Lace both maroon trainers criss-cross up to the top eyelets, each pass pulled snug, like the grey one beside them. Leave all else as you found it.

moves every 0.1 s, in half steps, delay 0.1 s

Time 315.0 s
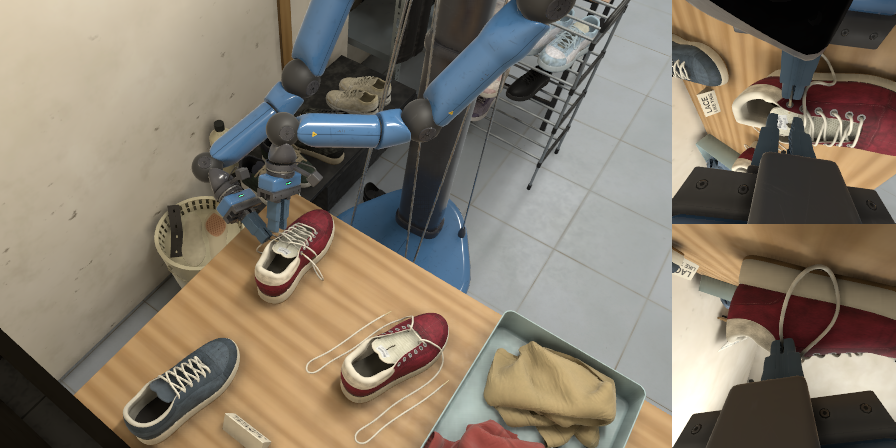C554 R462783442565529430554548570002e480737532 L468772440494584445560547565016e549729489

L500508467494496492500
L496514485
L502518506
L509516518
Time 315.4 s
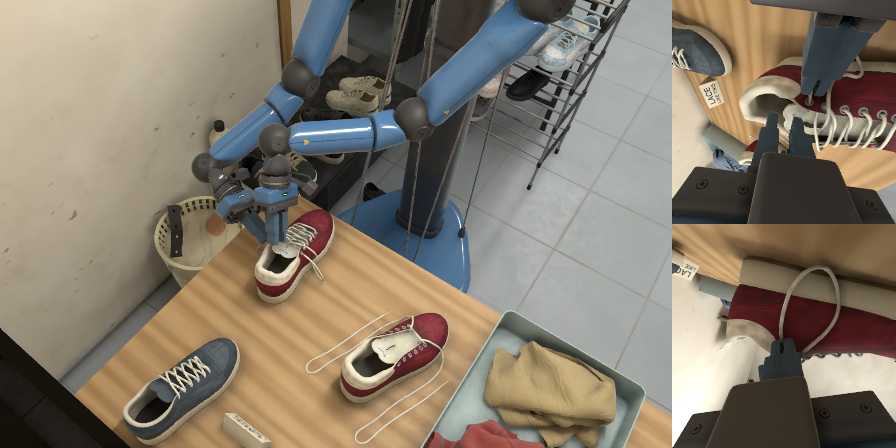C554 R462783442565529430554548570002e480737532 L469774434500582442560546565016e546727487

L512514523
L512512519
L506510511
hold
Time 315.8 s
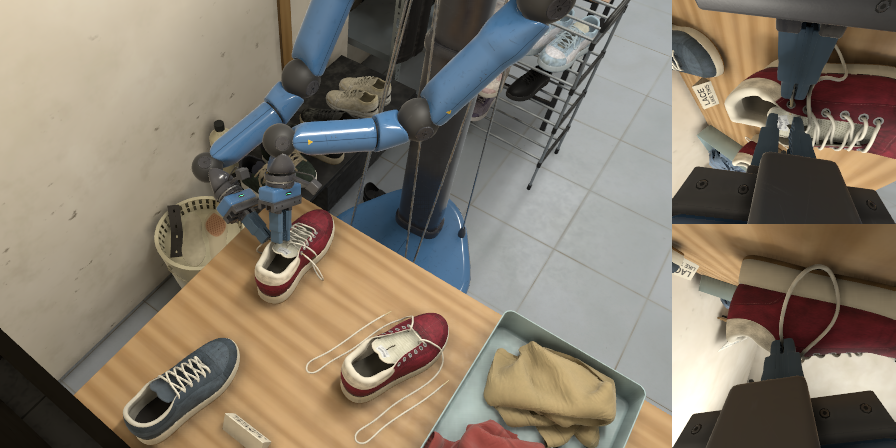C554 R462783442565529430554548570002e480737532 L471778438499582442560547565016e549729489

L499508498
L496510495
L496508495
L495506496
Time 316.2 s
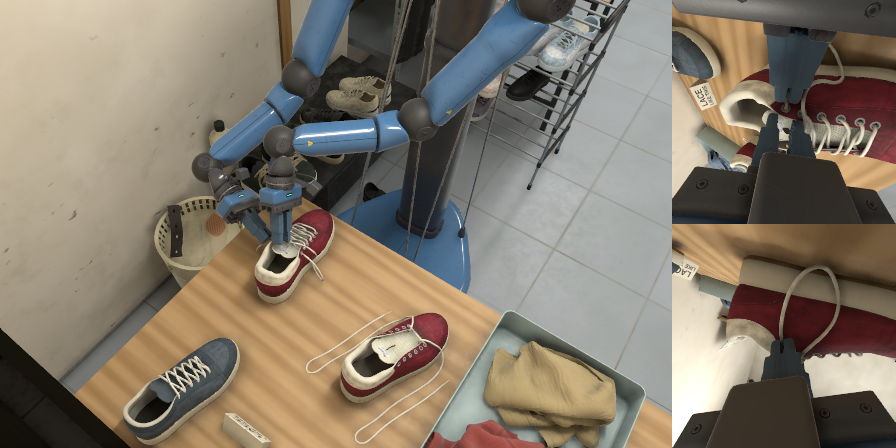C554 R462783442565529430554548570002e480737532 L470779438499582442560547565016e549729489

hold
L496502498500500500484
hold
L499502498
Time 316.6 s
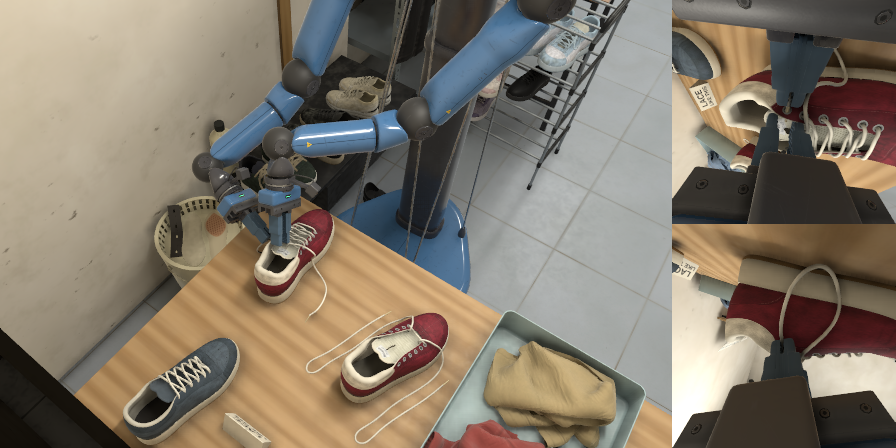C554 R462783442565529430553548570002e480737532 L470780437499582442560546565016e548728489

hold
hold
hold
hold
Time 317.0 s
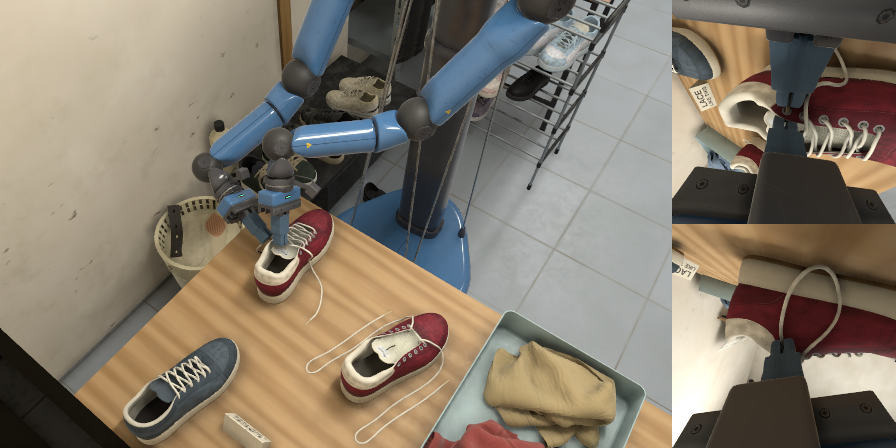C554 R462783442565529430554548570002e480737532 L470780437500582442560546565002e548728489

hold
hold
hold
hold
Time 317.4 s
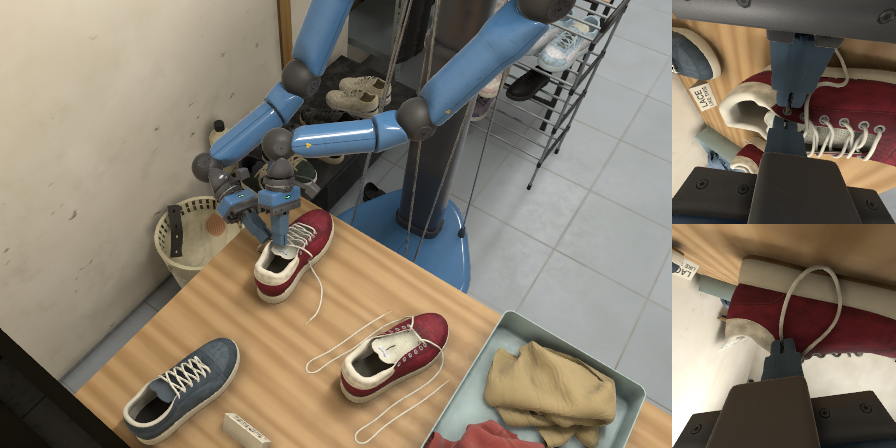C554 R462783442565529430554548570002e480737532 L470780437499582442560546565002e548728489

R500498500500500500511
hold
hold
hold
hold
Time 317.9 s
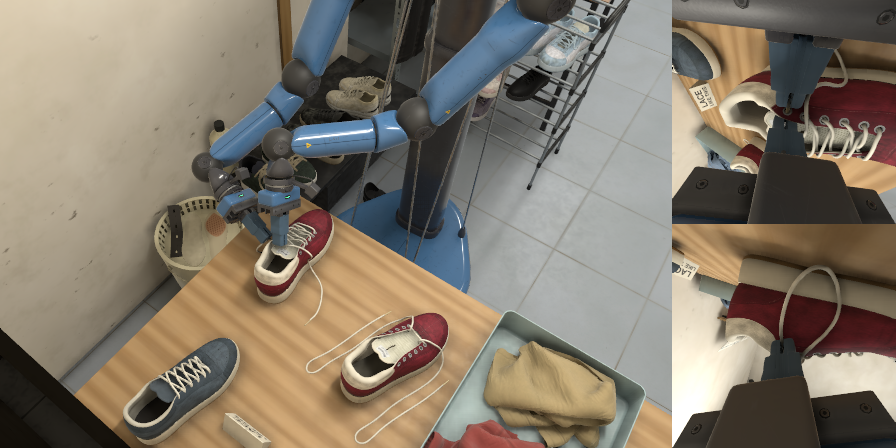C554 R462782442565529430554548570006e480737532 L470780437499582442560546565002e548728489

hold
R500500503 L502498499
R496498505 L505498496
R492496509 L508496494
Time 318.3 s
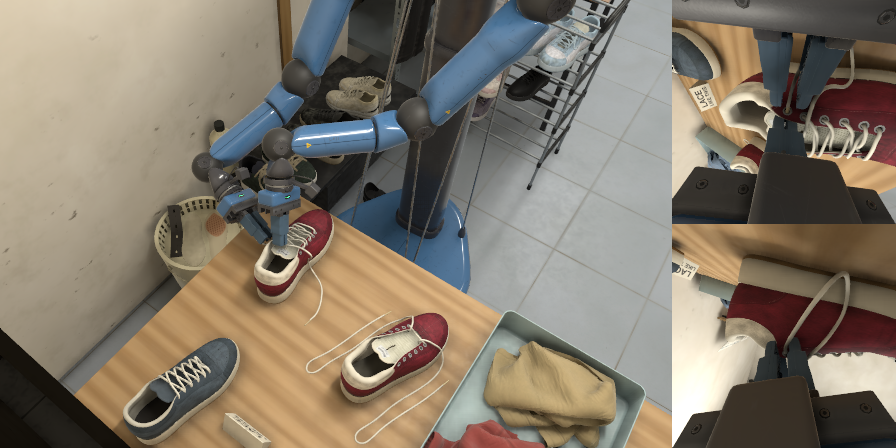C554 R462783442565529430554548570013e480737532 L470780437499582442560546565002e548728489

R488494514 L508496494
R484492519 L511496494495498496500
R481490522 L514496495489492488500
R480490523 L516492498491484492500
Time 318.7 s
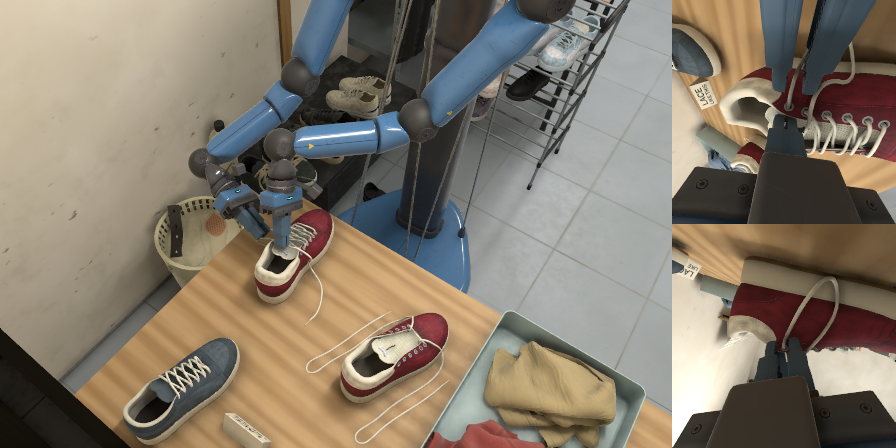C554 R459781446565529430554548570013e479737534 L472779435502580440561547564002e548728489

R478490521 L518488501500476503500
R483490520504498505500 L524484502503476508500
R492492519508490514500 L534476499504488505500
R498494521516482525500 L553472490
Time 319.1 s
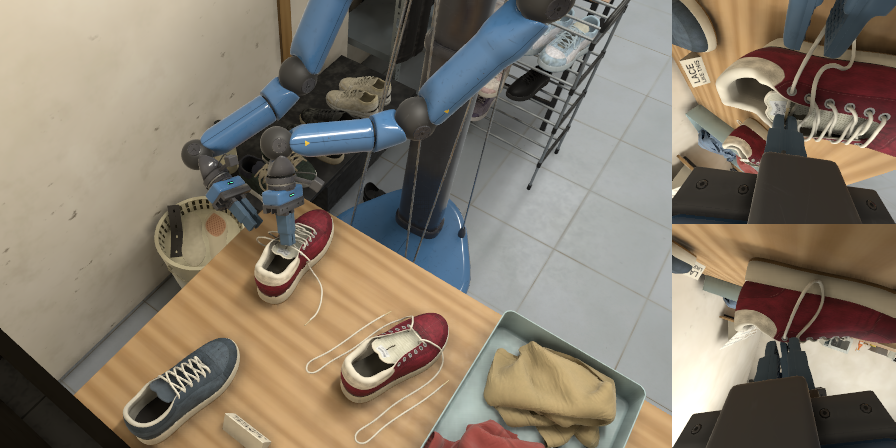C554 R455779450565531431553548570013e478737536 L476777435510579440551548572002e548728489

R498492527522478536500 L572476476
R496492535525478544500 L580470470499496496500
R495492536528478547500 L575456473503492488500
R495492536528482547500 L579452475506492488500
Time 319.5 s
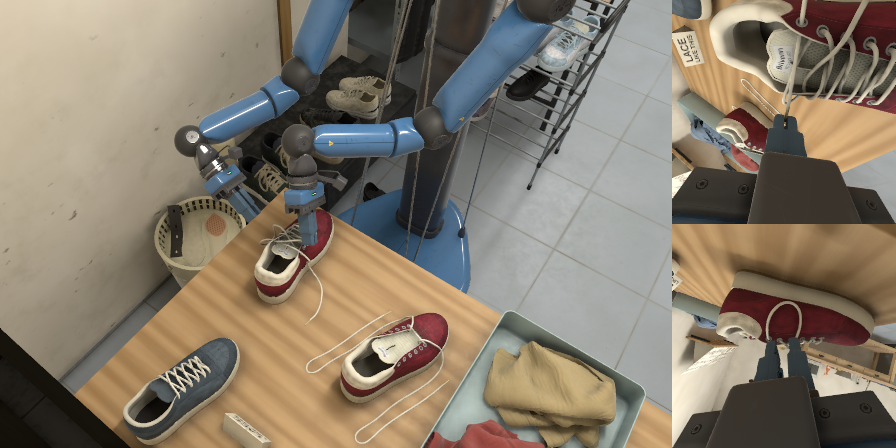C554 R454778456563557447529546584013e480738536 L490771431511580441549547573002e559735488

R493492538528484547500 L596460468510492497500
R494492539527488550500 L610472463511492504500
R499490541527492552500 L614478462507494510500
R503492550523492553500 L600484467506498511500
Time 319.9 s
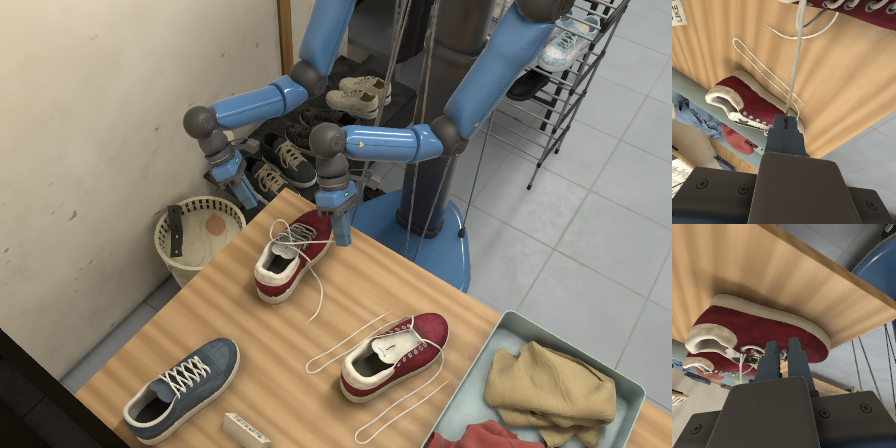C554 R452776464541586469504533594013e486740536 L510762424516584448546540579002e569740486

R510494563519490551500 L576488475503500508500
R527500575506480538500 L555492483501498504500
R547508585490462513500 L542494486500498503500
R558514584477450492500 L527494490501500502500
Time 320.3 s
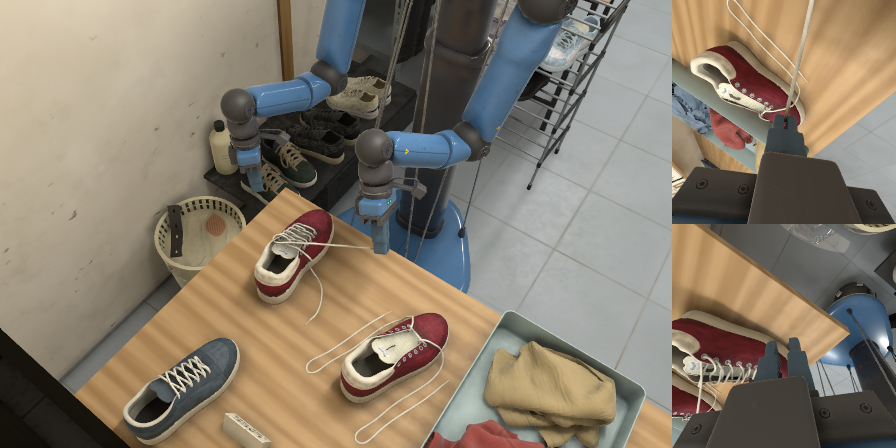C554 R457775480509598481481521596013e503746550 L529760418511586451542541581002e583744488

R563516573468450484500
R554514555469458486500
R537508535476472491500
R519504518485484494500 L502500499
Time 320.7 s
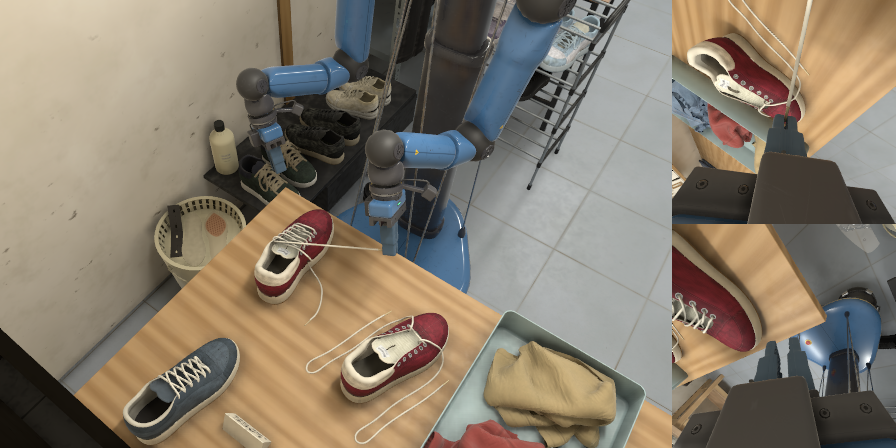C554 R469778495527590466454543578013e515747562 L532759417511587451542541581002e583744488

R508502507
R501502502500500500500
L500500500
R500500500500500500500
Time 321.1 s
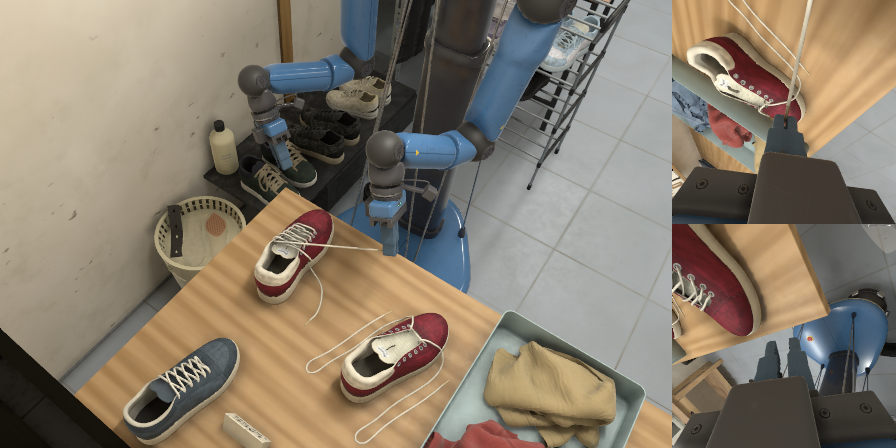C554 R470779496530588463451547573013e516747563 L532759417511587451542541581002e584744488

L497502510500492507500
L486506525503482518500
L477512545509468528500
L467516562514454539500
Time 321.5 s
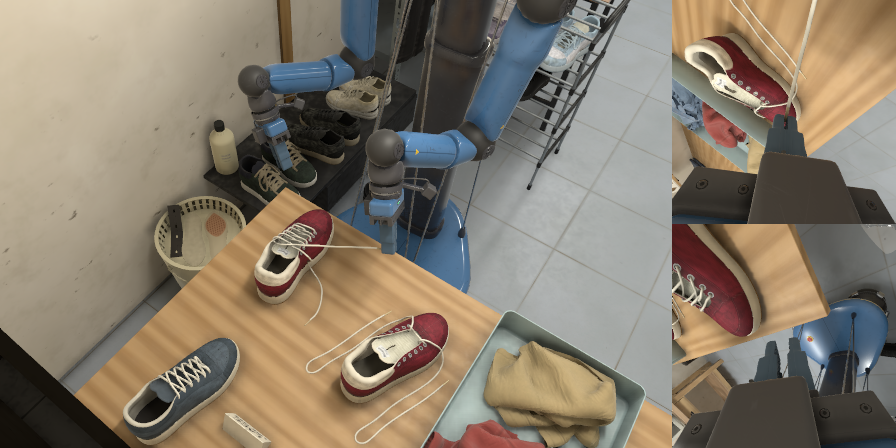C554 R470779496530588463451547573013e516747563 L530760420508588453534542584002e584744488

L463520573520446543500
L462522576524442542500
L459520576527440540500
L459520576531440534500
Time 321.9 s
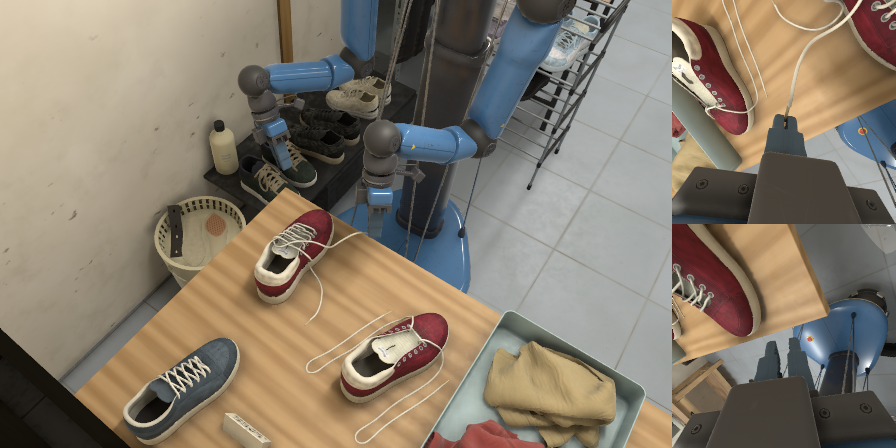C554 R470779496530588463451547573013e516747563 L523764435497594466487533593002e586745491

L461524574532438529500
L463530573534438522500
L468544564532442513500
L477564550527448502500
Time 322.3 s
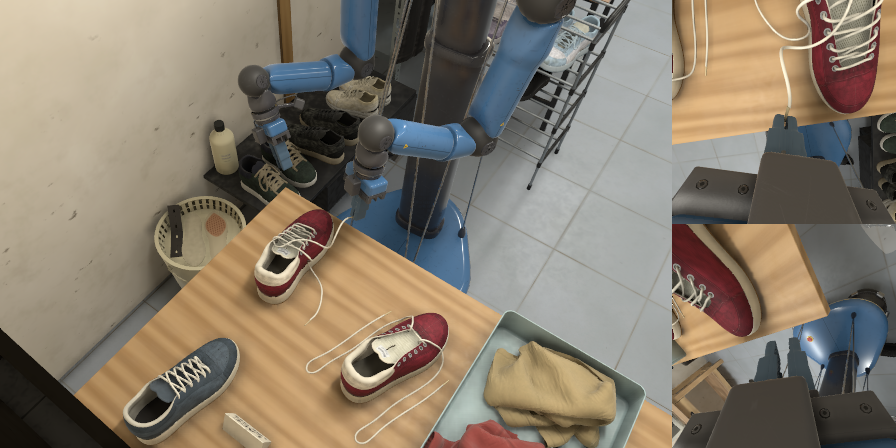C554 R470779496530588463451547573013e516747563 L514769451487598484440505580002e586745493

L487582532521456494500
L494594519516464488500
L501594512509472486500
L500582507506482488500
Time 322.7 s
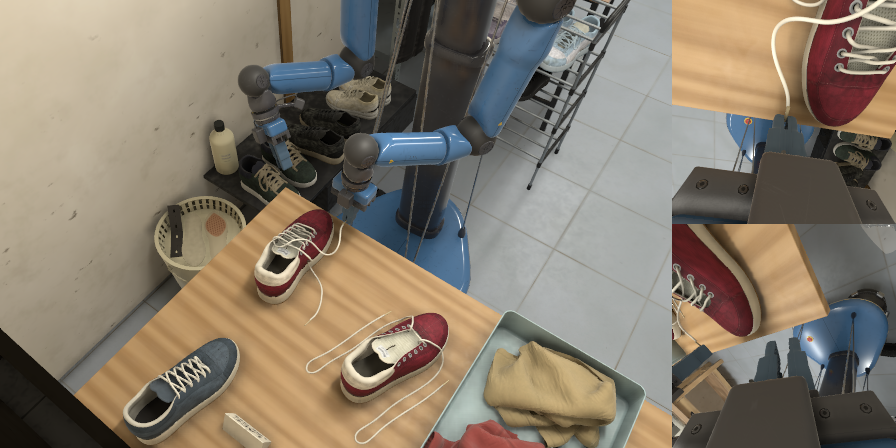C554 R470779496530588463451547573013e516747563 L511790459496600498415497553002e585745493

L501564504504490495500
L501546502502496499500
L503530500500500500514
L500512500500500500500
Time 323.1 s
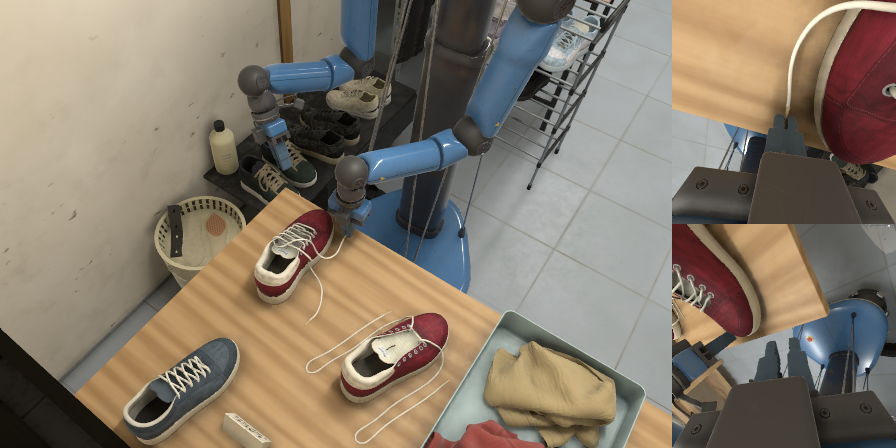C554 R470779496530588463451547573013e516747563 L511802460500600500412500547002e584745493

hold
hold
L500500500
hold
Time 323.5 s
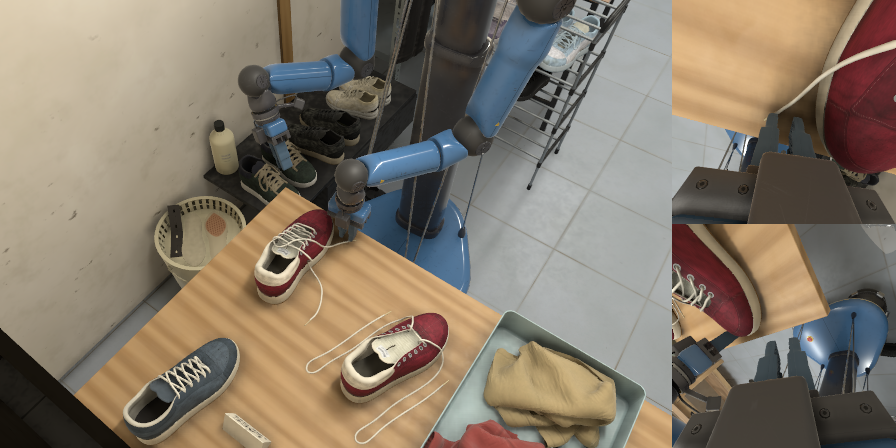C554 R470779496530588463451547573013e516747563 L511804460500600500412500547016e584745493

hold
hold
hold
hold
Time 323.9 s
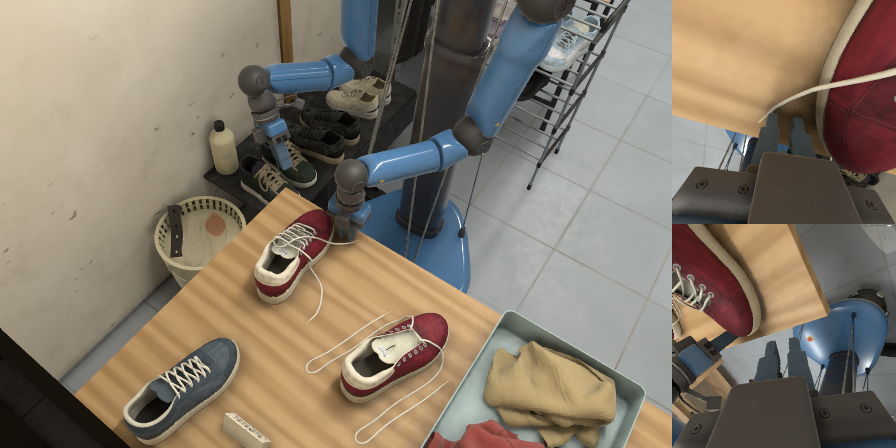C554 R470779496530588463451547573013e516747563 L511804460500600500412500547016e584745493

hold
L502478499
L503452498500498500504
L506424491498490501500
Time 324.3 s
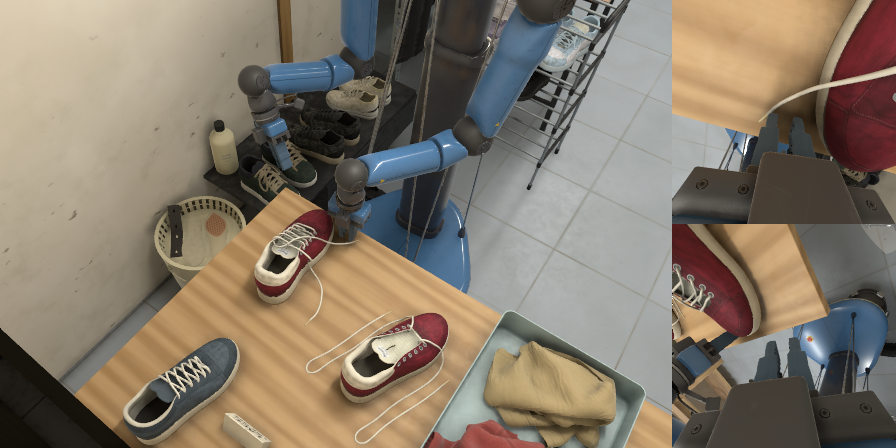C554 R470779496530588463451547573013e516747563 L511802460500600500412500547016e584745493

L507408480498478504500
L506414458499448508500
L505426436497420512500
L505440426498408514500
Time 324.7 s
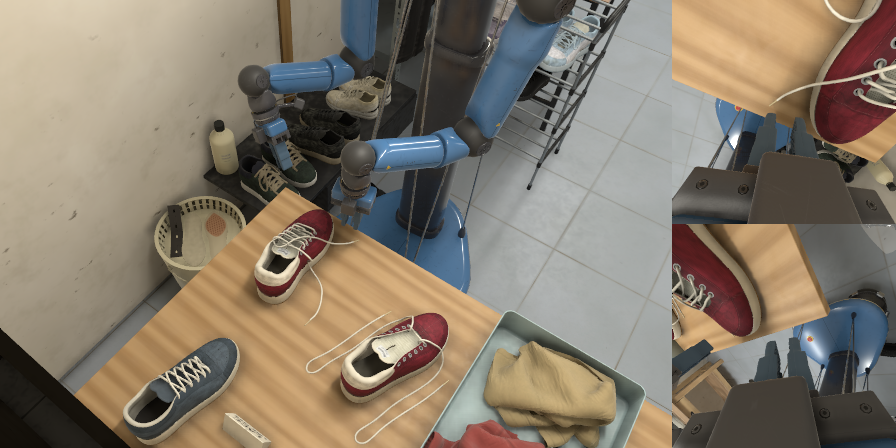C554 R470779496530588463451547573013e516747563 L512782453495600498402496519020e583744490

L502450423499406516500
L495466424502406516500
L487482422505406514500
L475502421511404512500
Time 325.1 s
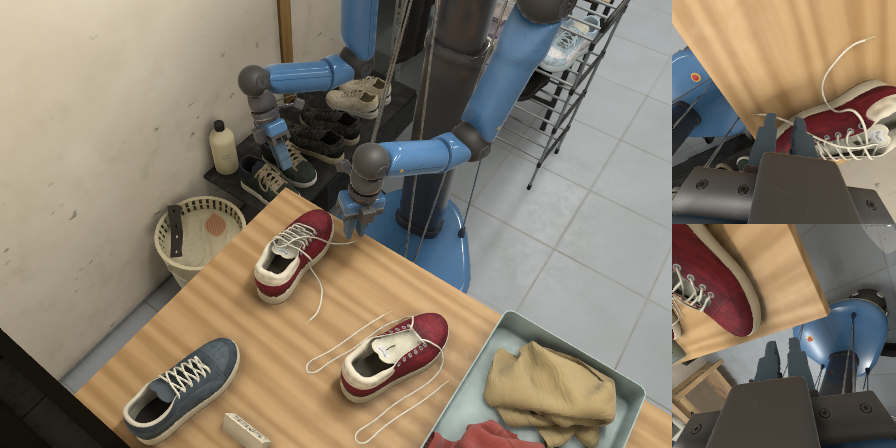C554 R470779496530588463451547573013e516747563 L512773439488599493410486458020e581743486

L467520420514404509500
R500500500 L464532419516406508500
L460538420517408510500
L458544424519408508500
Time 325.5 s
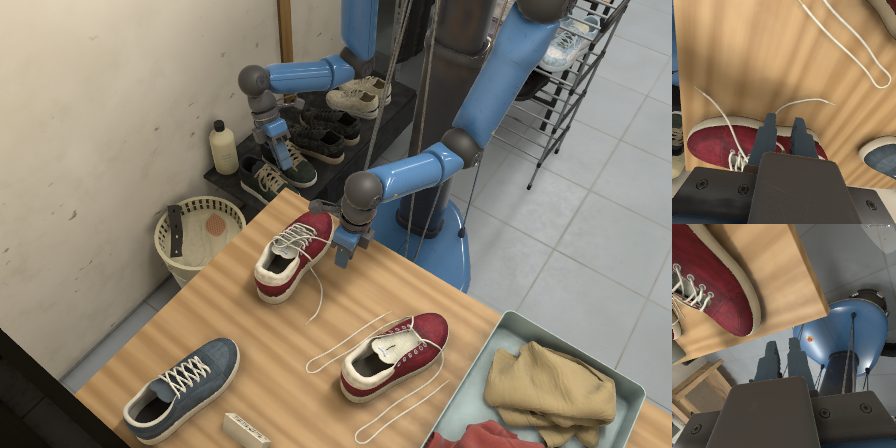C554 R470779496530588463451547573013e516747563 L505778419486599494470490405020e570736472

L458552434516412505500
L457564457508428504500
L460570477502444503500
L470560493501462502500
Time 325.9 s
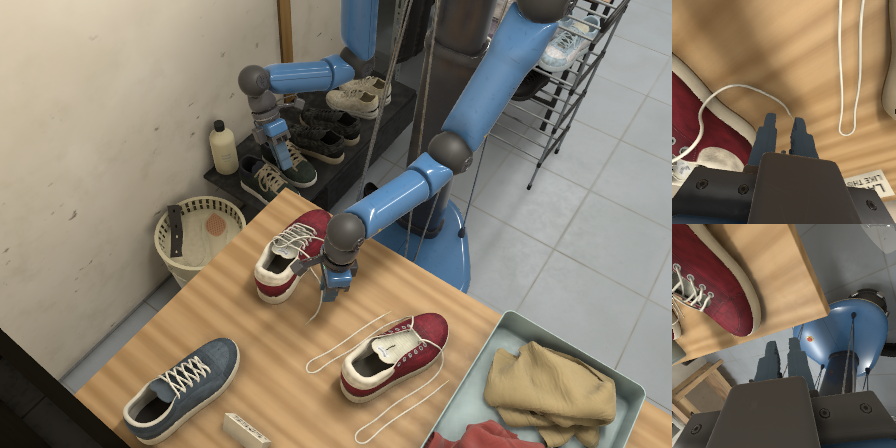C554 R470779496530588463451547574013e516747563 L496790406485599495529500404020e562728463

L479540498498478501500
L490520503498490501500
L497506502
hold
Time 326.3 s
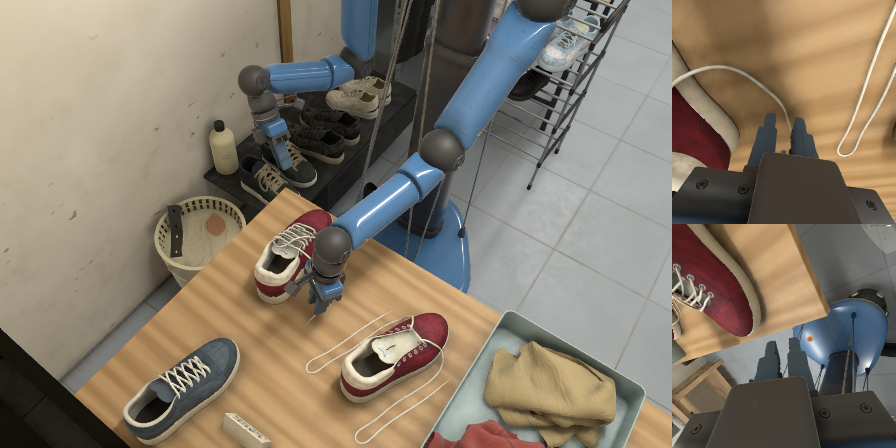C554 R470779496530588463451547573013e516747563 L492798405485599493544500410020e559726462

hold
L496514498500490500500
L492528496500482500500
L492530496500488500500
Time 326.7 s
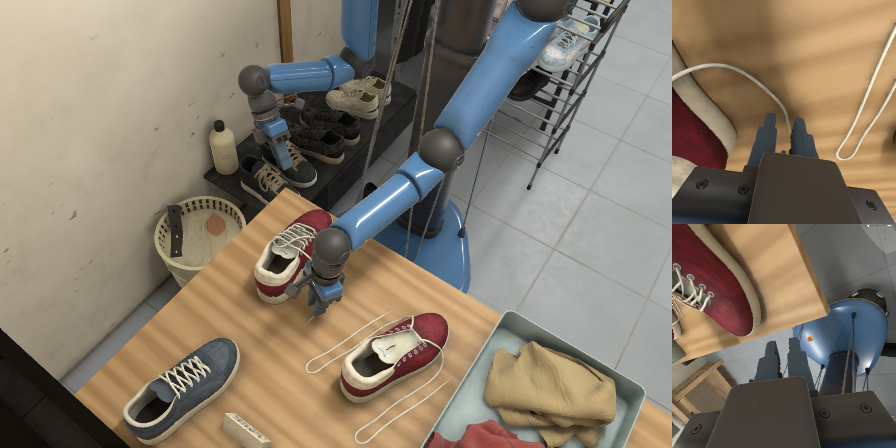C554 R470779496530588463451547573013e516747563 L491800405486599492548500413020e558726462

L493526498500496500500
L496520498
L500514500
L501506502
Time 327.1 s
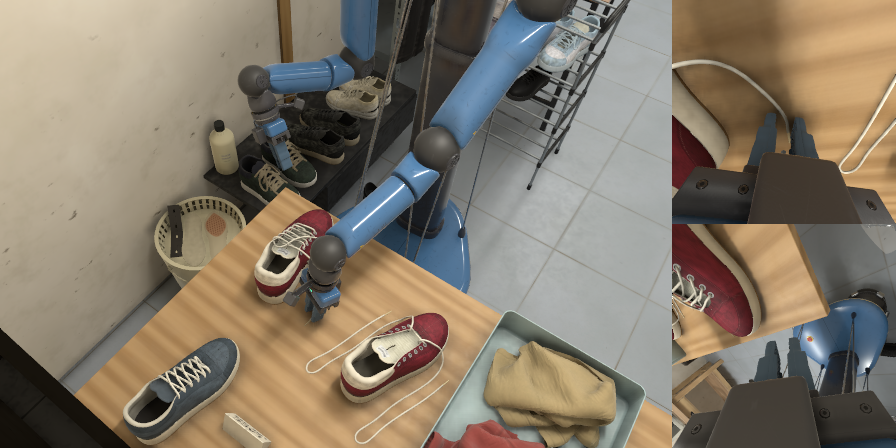C554 R470779496530588463451547573013e516747563 L490805405486599492552500414020e555722460

L501504502
hold
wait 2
L500502500500500500480
hold
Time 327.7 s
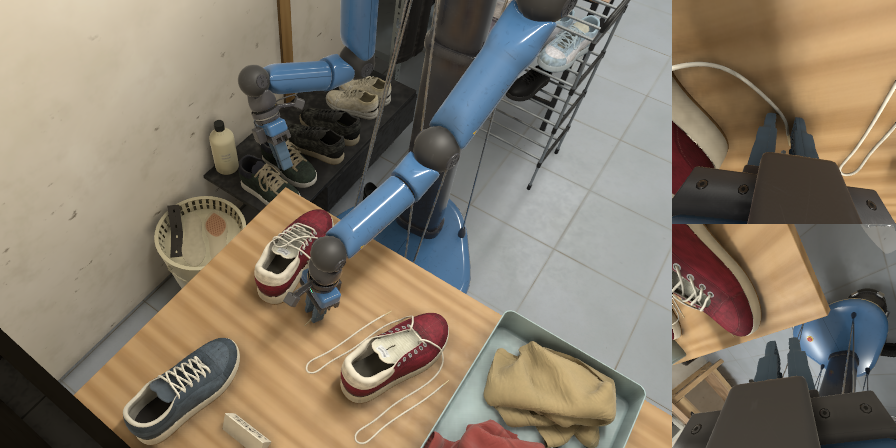C554 R470779496530588463451547573013e516747563 L490806405486599492552500414020e555722460

hold
hold
hold
hold
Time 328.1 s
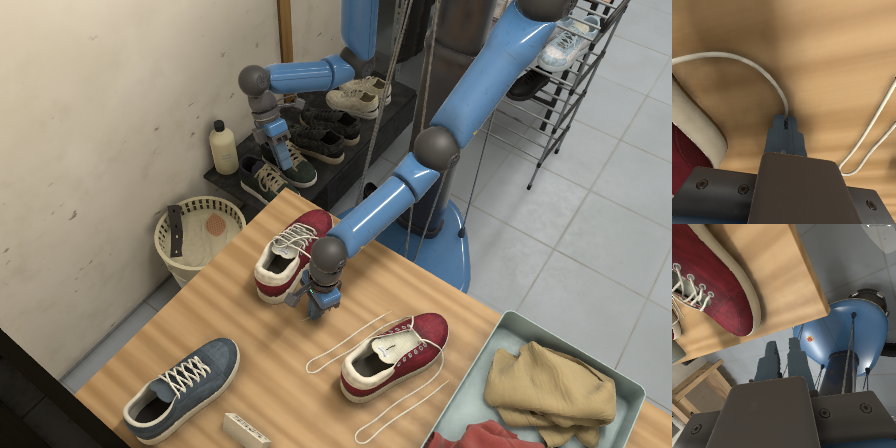C554 R470779496530588463451547573013e516747563 L490806404486599492552500414002e555722459

L498498501
L498490501
L501474502
L508460504
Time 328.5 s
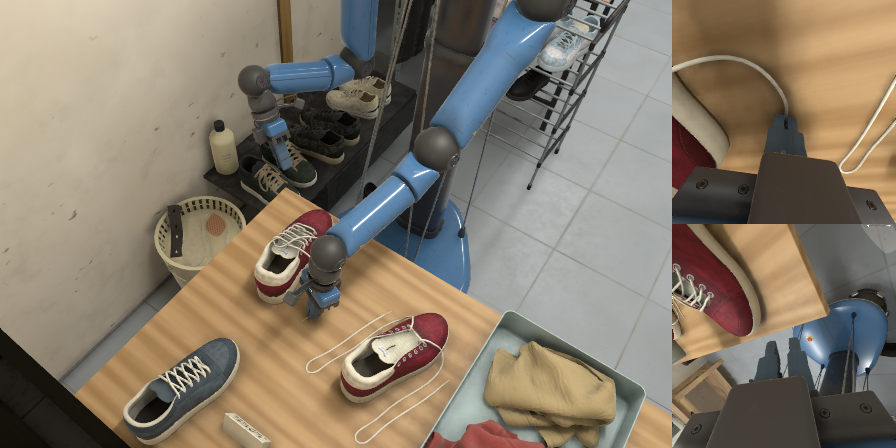C554 R470779496530588463451547574013e516747563 L490805405486599492551500414002e555722460

L509464506
L505482504
hold
L500500500
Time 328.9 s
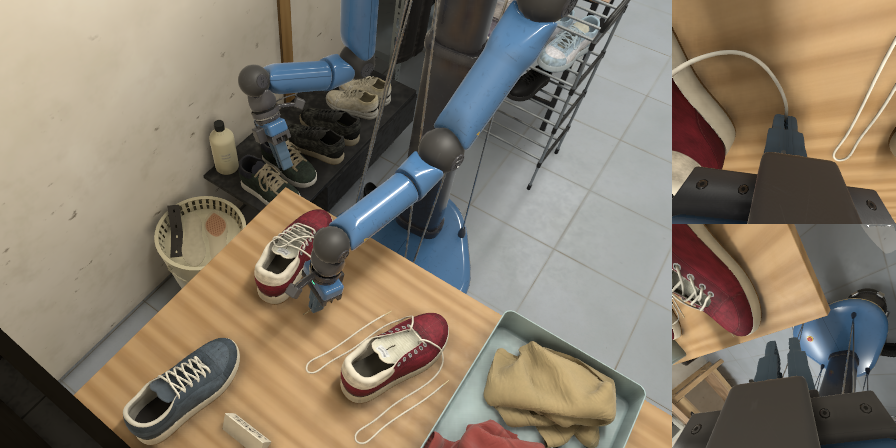C554 R470779496530588463451547573013e516747563 L491799406486599492552500414002e558726462

hold
hold
hold
hold
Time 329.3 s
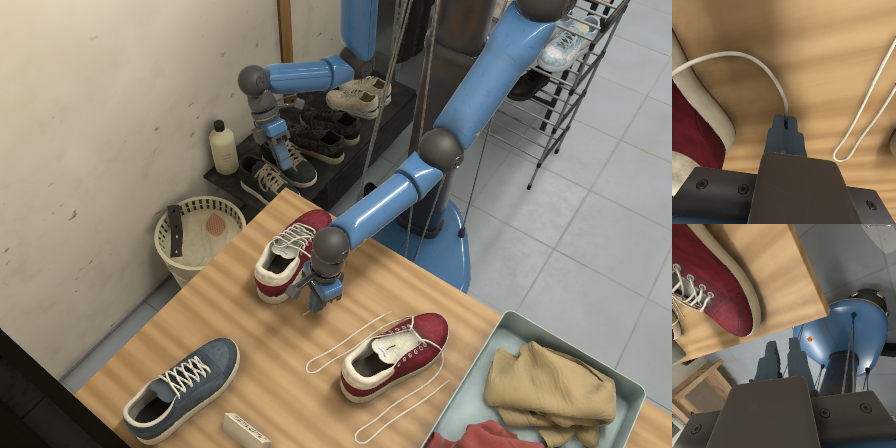C554 R470779496530588463451547573013e516747563 L491799405486599492551500414002e558726462

hold
hold
hold
L500496500498502501500
L504482502493516500500
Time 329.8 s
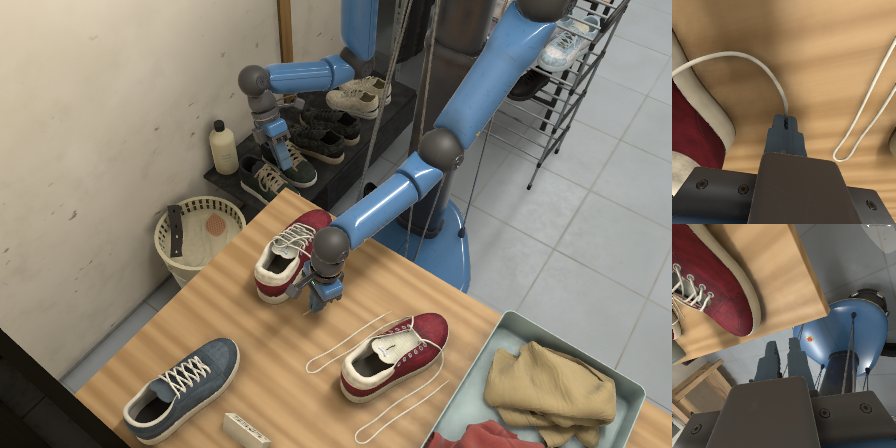C554 R470779496530588463451547573013e516747563 L491799405486599492551500414002e559726463

L508466504486530498500
L510450507480546497500
L510442510476558498500
L506446515475562496500
